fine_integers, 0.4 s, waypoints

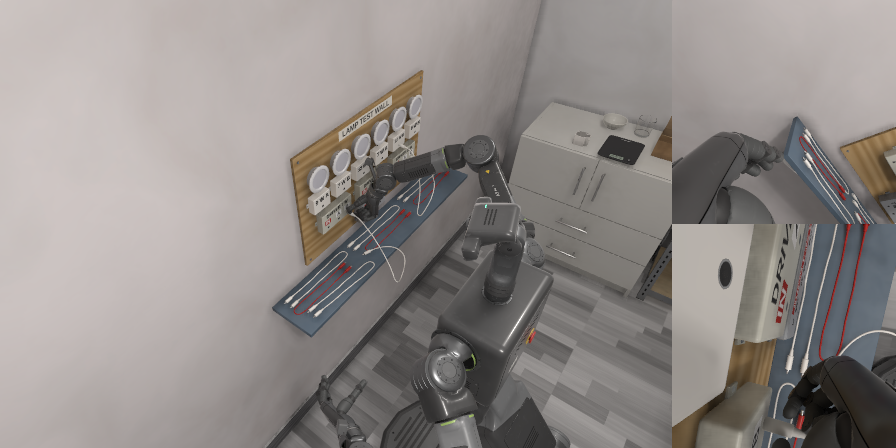R 605 -202 1067, 52 68 -51, -6 -57 -82, 10, tips 16 28 107, 18 62 107, 7 45 65, -10 42 58, -22 41 53. L 243 287 1009, 36 -93 -6, -88 -36 32, 96, tips 15 12 123, 21 -106 124, 4 -106 125, -13 -107 122, -28 -104 102. Base. Camera -174 730 2149, 49 -54 -68, -77 -64 -5
60469,-20175,106732,-21311,3718,-5706,986,1597,2839,10662,1803,6169,10675,658,4481,6490,-966,4159,5773,-2188,4090,5251,24262,28687,100921,16126,-7501,12094,9600,1508,1198,12309,2110,-10566,12424,398,-10619,12530,-1255,-10691,12154,-2815,-10436,10223,0,0,0

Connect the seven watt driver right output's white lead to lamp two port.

59645,-20903,107252,-21312,3716,-5715,931,1713,3001,10643,1755,6395,10782,658,4410,7269,-970,4034,6274,-2080,3928,5761,24292,28692,100916,16125,-7503,12096,9600,1505,1198,12309,2112,-10565,12424,398,-10619,12530,-1257,-10691,12154,-2817,-10436,10223,15,1,-1
